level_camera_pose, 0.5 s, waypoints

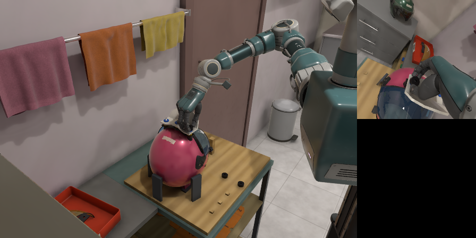R 45 557 920, -1 100 -1, -73 -1 -68, 19, tips 14 31 123, 23 65 125, 6 66 125, -10 43 56, -22 41 51. Base. Camera 1639, 0 50 87, 100 0 0
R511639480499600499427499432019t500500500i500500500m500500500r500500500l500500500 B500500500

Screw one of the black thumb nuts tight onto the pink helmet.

R511639480499600499411499455004t504525491i498488497m499484494
